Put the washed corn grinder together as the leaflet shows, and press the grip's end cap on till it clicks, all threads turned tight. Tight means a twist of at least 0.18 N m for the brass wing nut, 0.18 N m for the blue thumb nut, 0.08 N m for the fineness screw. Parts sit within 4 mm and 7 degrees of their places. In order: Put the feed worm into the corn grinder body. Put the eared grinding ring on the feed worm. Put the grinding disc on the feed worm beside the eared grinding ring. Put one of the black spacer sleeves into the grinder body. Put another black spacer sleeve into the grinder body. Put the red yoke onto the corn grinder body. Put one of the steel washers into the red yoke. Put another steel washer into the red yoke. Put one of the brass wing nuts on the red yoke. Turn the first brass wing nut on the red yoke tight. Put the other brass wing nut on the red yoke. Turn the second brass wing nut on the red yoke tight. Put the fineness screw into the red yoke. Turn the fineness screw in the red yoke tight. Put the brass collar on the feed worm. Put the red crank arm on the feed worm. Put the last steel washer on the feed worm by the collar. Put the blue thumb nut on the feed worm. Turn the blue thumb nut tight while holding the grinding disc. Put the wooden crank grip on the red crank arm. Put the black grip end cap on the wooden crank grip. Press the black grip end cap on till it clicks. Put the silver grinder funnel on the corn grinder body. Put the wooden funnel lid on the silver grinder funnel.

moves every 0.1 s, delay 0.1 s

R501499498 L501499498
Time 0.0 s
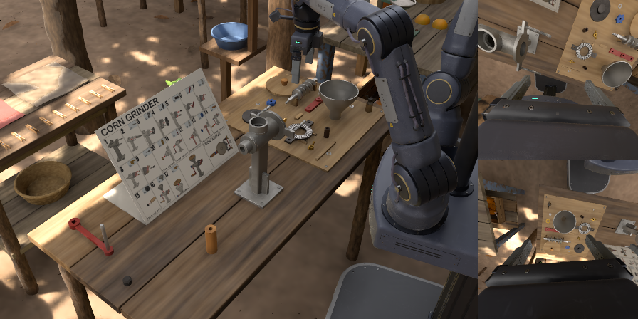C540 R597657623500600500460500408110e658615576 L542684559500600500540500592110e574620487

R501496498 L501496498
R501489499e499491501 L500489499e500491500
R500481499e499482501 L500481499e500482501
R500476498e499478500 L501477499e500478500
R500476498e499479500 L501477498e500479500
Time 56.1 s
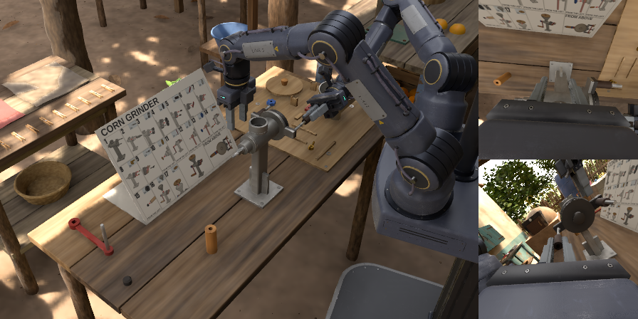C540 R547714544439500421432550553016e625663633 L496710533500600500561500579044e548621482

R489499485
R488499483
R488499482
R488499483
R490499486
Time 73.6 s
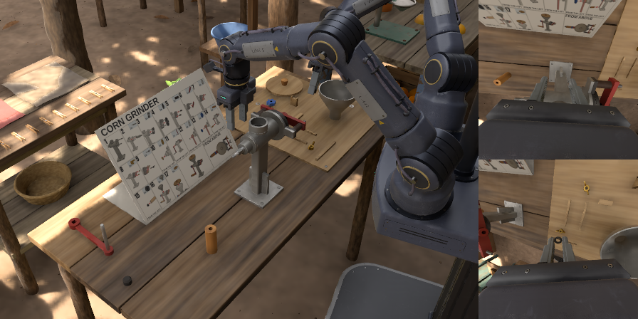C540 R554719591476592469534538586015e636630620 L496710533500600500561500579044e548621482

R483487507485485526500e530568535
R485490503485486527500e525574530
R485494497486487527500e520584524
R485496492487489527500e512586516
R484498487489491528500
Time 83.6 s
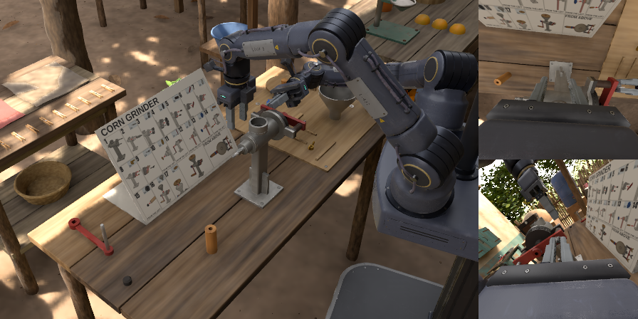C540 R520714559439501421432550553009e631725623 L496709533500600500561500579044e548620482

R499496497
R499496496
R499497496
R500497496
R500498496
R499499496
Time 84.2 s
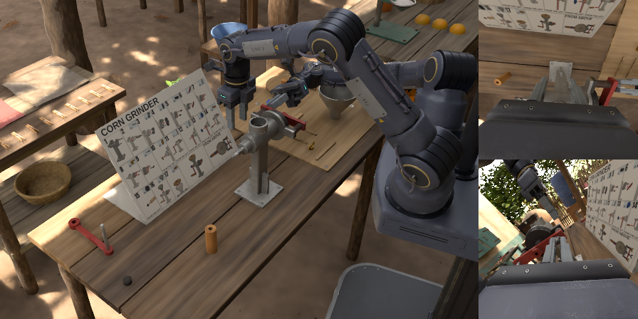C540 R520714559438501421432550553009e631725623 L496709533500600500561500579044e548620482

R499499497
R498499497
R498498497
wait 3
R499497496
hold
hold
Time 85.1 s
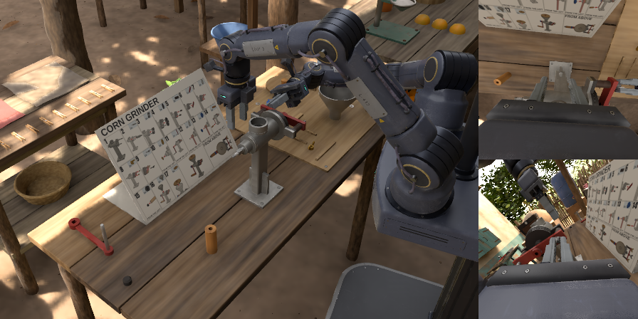C540 R520714559438500421432550553009e631725623 L496709533500600500561500579044e548620482

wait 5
R498497498
R498497499
hold
R499496498
R499495497
R500496497
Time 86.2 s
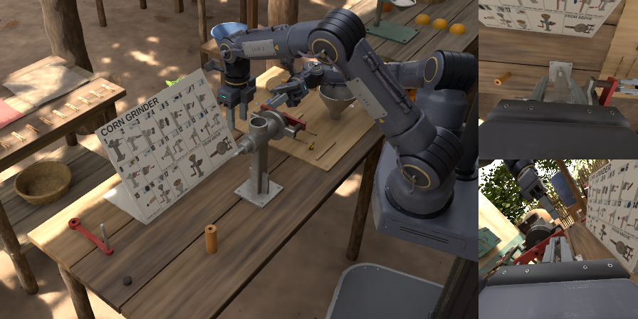C540 R520714559439501421432550553009e631725623 L496709533500600500561500579044e548620482

R501496496
R501497496
R501498496
R500499496
R499500497
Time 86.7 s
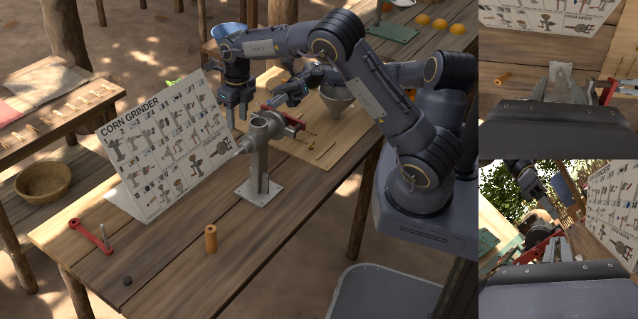C540 R520714559438501421432550554009e631725623 L496709533500600500561500579044e548620482

R498499498
hold
R497498498
R498498497
R499498497
hold
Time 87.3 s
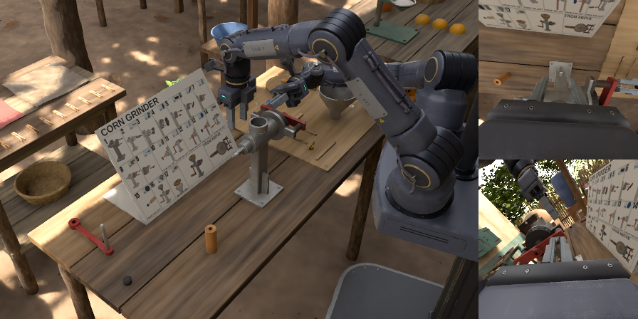C540 R520714559439500421432550553009e631726623 L496709533500600500561500579044e548620482

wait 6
R498498498
R497497500
R498496499
R498495499
R500495498
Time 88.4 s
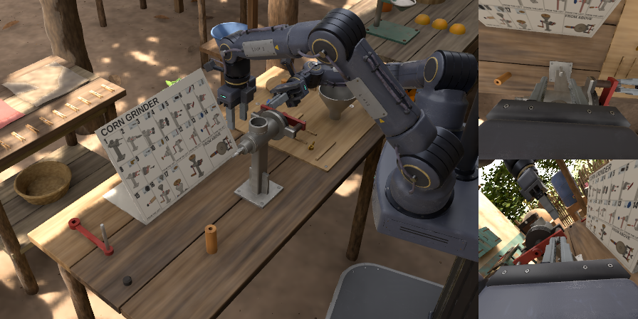C540 R520714559439501421432550553009e631725623 L496709533500600500561500579044e548620482

R501495496
R501496496
R502497495
R501499496
R500500496
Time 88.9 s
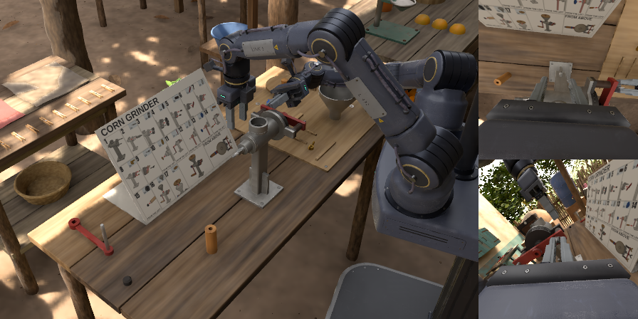C540 R520714559438501422432550554009e631725623 L496709533500600500561500579044e548620482

R499500497
R498500498
R497499498
R497498499
R498498498
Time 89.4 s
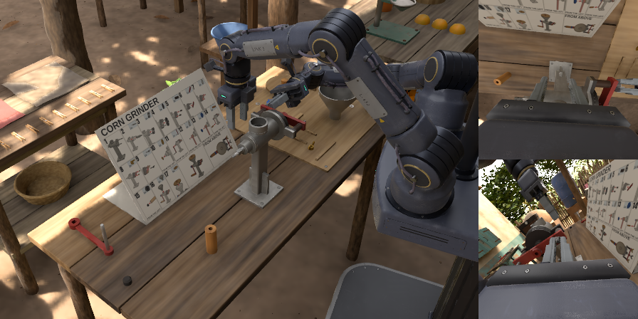C540 R520714559439500421432550553009e631726623 L496709533500600500561500579044e548620482

R499498497
hold
hold
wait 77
R499498497500501501507
R499498496
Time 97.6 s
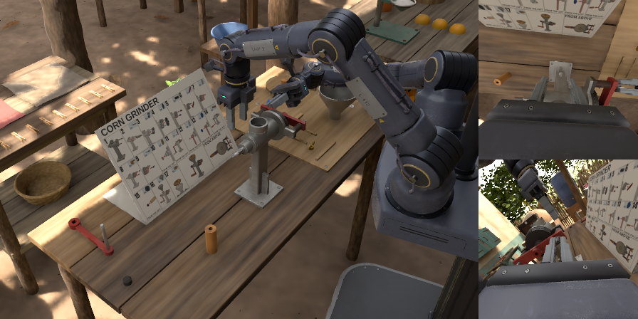C540 R520714559439500421432550553009e631726623 L496709533500600500561500579044e548620482

R497497495
R496497493
R495497492
R495498492499500499500
R497499493496500495500
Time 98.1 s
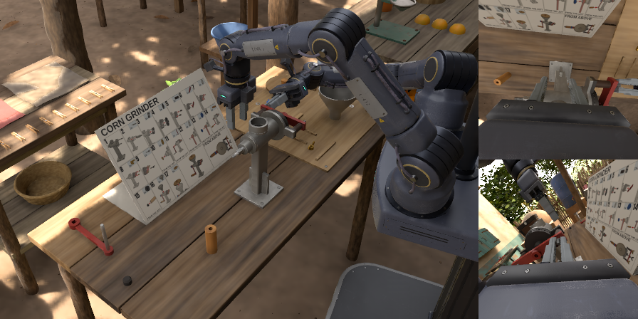C540 R518713558438500422432550554010e630726623 L496709533500600500561500579044e548620482

R498499495492500490500
R499499495490500487500
R500499496490500487500e497489506
R500499496489500486500
R501499496489499486500
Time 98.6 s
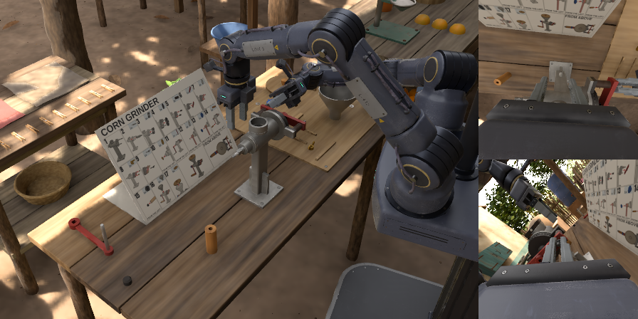C540 R518713558438500422444570544009e629723624 L496709533500600500561500579044e548620482

R501499496489499486500
R501499496489500486500
R502499496489500486500e499496502
R502499496489499486500e499500500
R502499496489499486500e499499500
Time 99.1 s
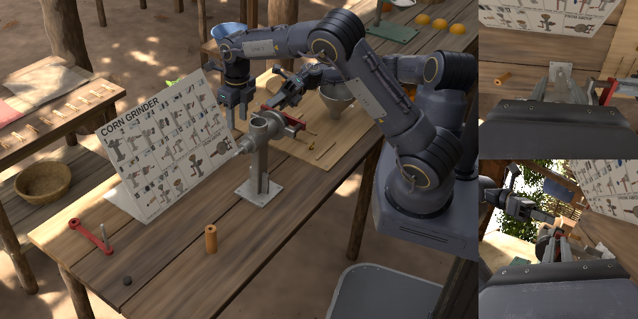C540 R518713558438500422465589528010e629719626 L496709533500600500561500579044e548620482

R502498496489499486500e499499500
R503498496490499487500e499501499
R503498497491499489500e498501499
R503498497495499493500
hold
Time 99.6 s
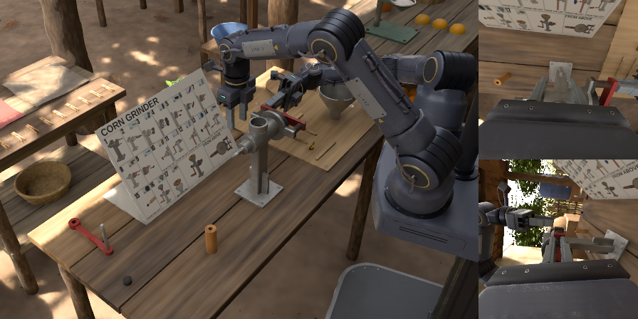C540 R518713558438500422486598511009e629719626 L496709533500600500561500579044e548620482

hold
hold
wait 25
R504498499499500500500
R505498500
R507498502499499499500
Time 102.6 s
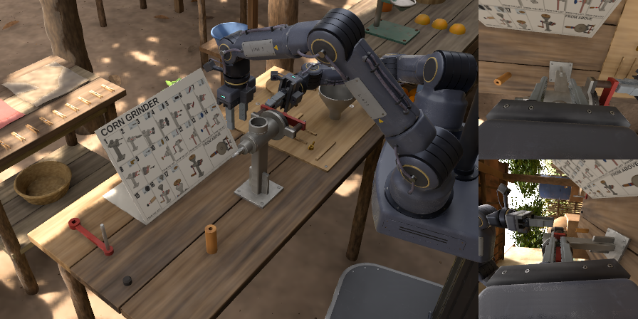C540 R518713558437500422487599510009e629719627 L496709533500600500561500579044e548619482

R508498504
R508497506
R508497507
R507497507499500500500
R507497508e506505498
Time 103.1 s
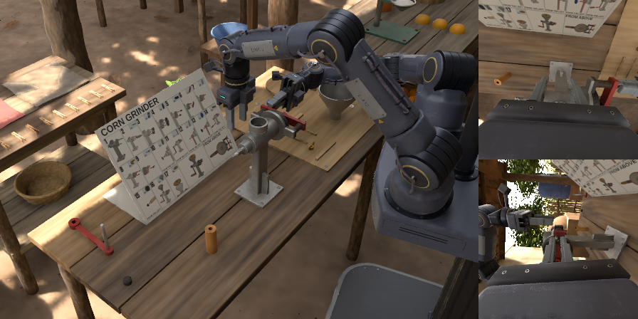C540 R520714559438500421488599510009e631719627 L496709532500600500561500579044e548619482

R507497508499500499500e506507497
R507497509e506507497
R507497509
R507498508499500500497
R504499504
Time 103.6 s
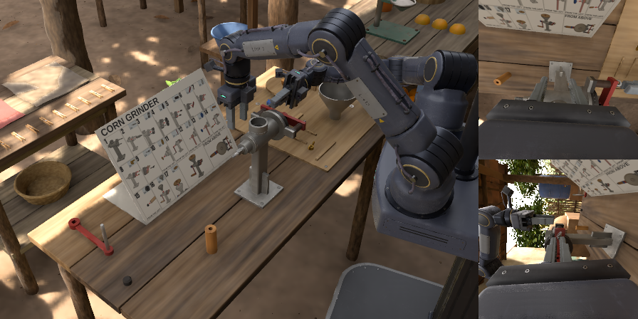C540 R522713563438500421489599509006e634721626 L496709533500600500561500579044e548619482

hold
hold
hold
hold
hold
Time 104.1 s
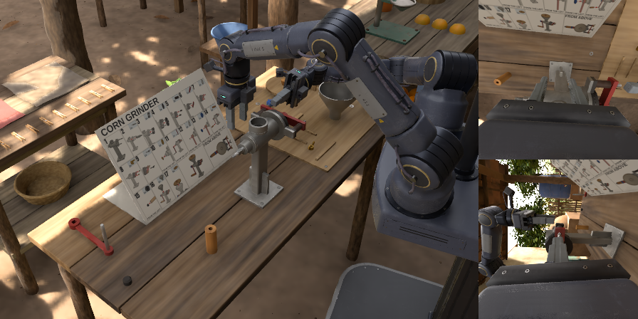C540 R523713564439500421489599508000e635721626 L496709533500600500561500579044e548620482

R508497509500500500528
R515498518501500500540
R515503519503500500540
R508510513507500499540
R495524508515499497540
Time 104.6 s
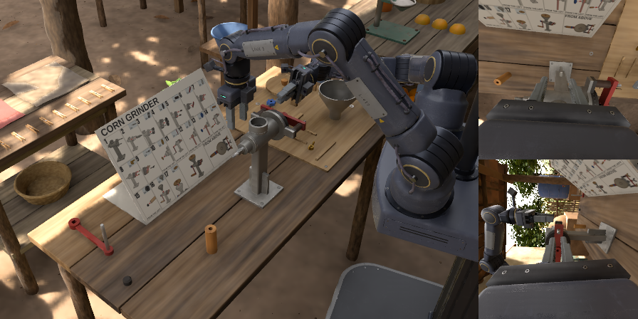C540 R528714570438502421490599511018e641720627 L496709533500600500561500579044e548620482

R485537504523498496540
R481540499527497495540
R482537498530496494540
R484531499531494494528
R485526500531493494500
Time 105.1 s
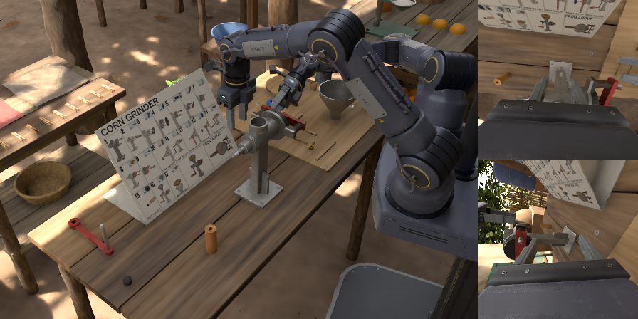C540 R519733572445543428496584554090e630704633 L496709533500600500561500579044e548620482

R487521500530492493500
R489519500530491492500
R491517501529489491500
R492515501528488490500
R493513502527487488500
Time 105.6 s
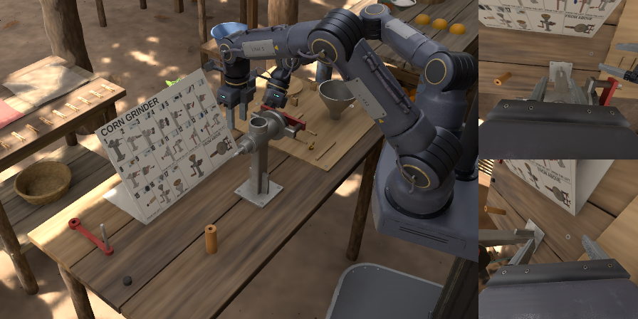C540 R513744573464582455491545589096e607678629 L496709533500600500561500579044e548620482

R494512503526487487500
R495511503526486487500
R496512503524486486500
R498516502519488488500
R499518502514491491500
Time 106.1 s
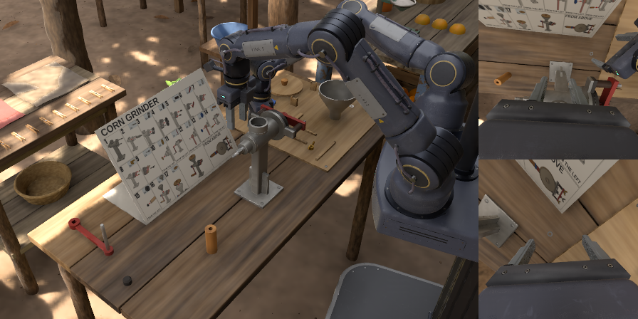C540 R509751575493599492473506596096e583667611 L496709533500600500561500579044e548620482

R501512502507495495500
hold
hold
hold
hold
hold
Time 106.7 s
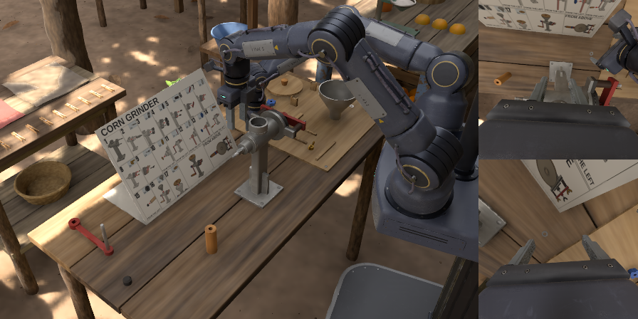C540 R509756575500600501467499594096e577669604 L496709533500600500561500579044e548619482

R501501499
R501502499
hold
hold
R501501500
R501507500
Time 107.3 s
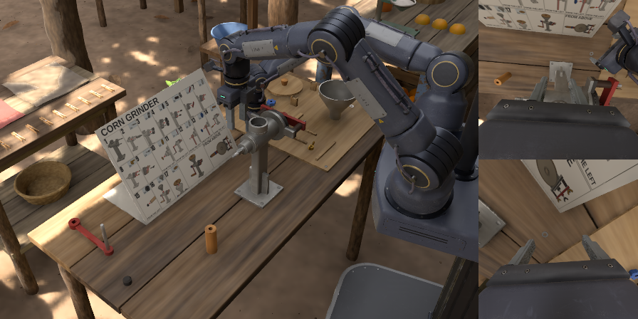C540 R509756575500600501467499594096e577670604 L496709533500600500561500579044e548620482

R501514500501501500500
R501518500
R501518500
R502517500
R501513500
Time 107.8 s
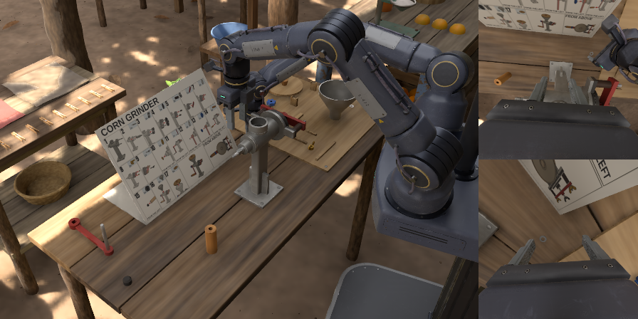C540 R510764575500600502468499595096e576674603 L496709533500600500561500579044e548620482

R501507500
hold
hold
R501501500500500500460
R501501500501500500460
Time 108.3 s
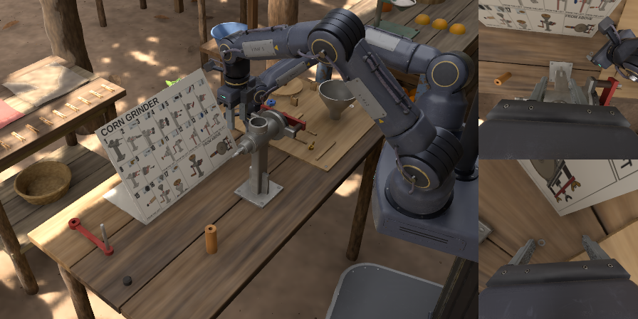C540 R510767575500600501468499595096e575676603 L496709533500600500561500579044e548620482

R501500500501500501460
hold
R500500501501500500460
R500500502501500500460
R501500500501500500460
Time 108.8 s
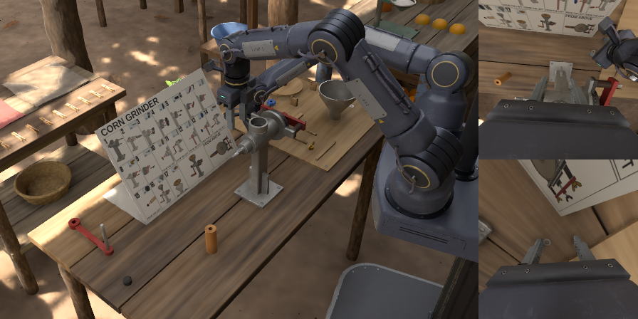C540 R509767575500600501468499595055e575676603 L496709533500600500561500579044e548620482

R501500501501500500460
R501500500501500501467
hold
R501500500500500500500
hold
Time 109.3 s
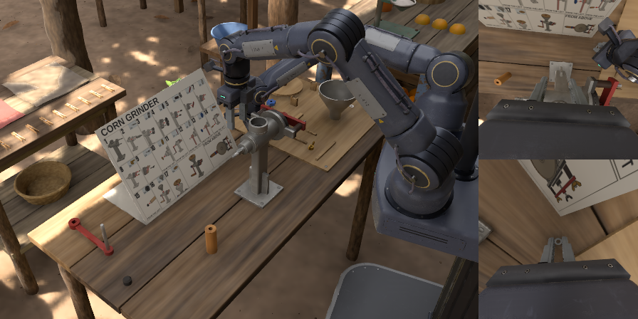C540 R510767575499600501468499595014e576676603 L496709533500600500561500579044e548620482

hold
hold
R501488500
R501474501
R504464507498500502500
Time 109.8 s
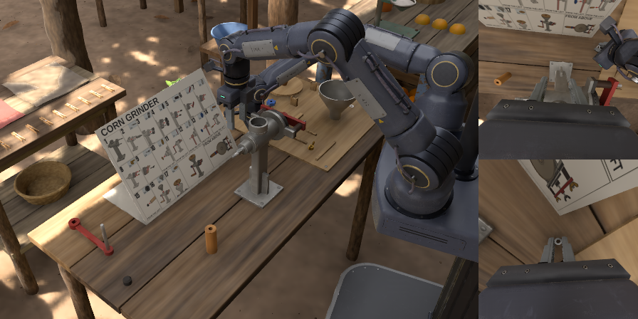C540 R509764576499600501468499595014e576675603 L496709533500600500561500579044e548620482

R508461515496500503500
R515462530494500505500
R520464540492500506500
R525466547488499509500
R527470545485499512500
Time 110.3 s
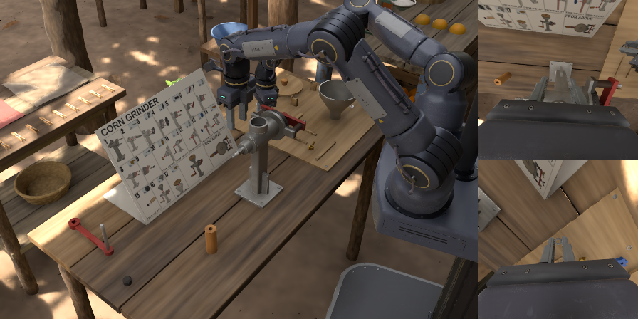C540 R516745590491599491467506594014e590663616 L496709533500600500561500579044e548620482

R526474538481499515500
R524476527477499518500e568525533
R520480512476499519500e561537525
R516483501476499520500
R511484489476499520500
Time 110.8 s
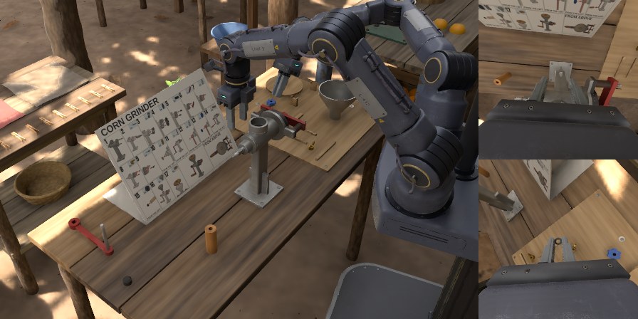C540 R528732605463581455460530587014e625670634 L496709533500600500561500579044e548620482

R508484481476499520500
R506484473475499520500
R505483465475499521500
R501480456476499520500
R496478448477499519500
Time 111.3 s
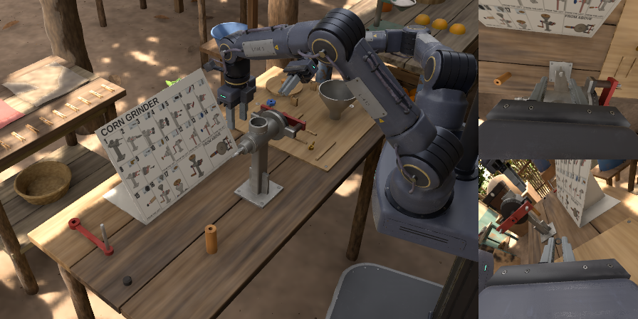C540 R532723592441536427444547568014e644698635 L496709533500600500561500579044e548620482

R488477443481500516500
R482479443485500512500
R481486454491500507500
R483494467
R490498484500500501500
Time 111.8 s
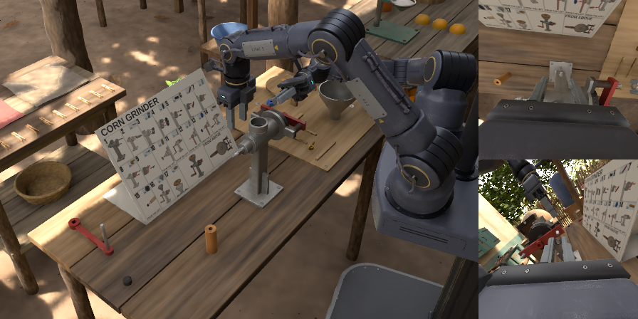C540 R524714566437501422433550554014e639722626 L496709533500600500561500579044e548620482

R497499494
R500499500500500500500
hold
hold
R500500498
R499500497
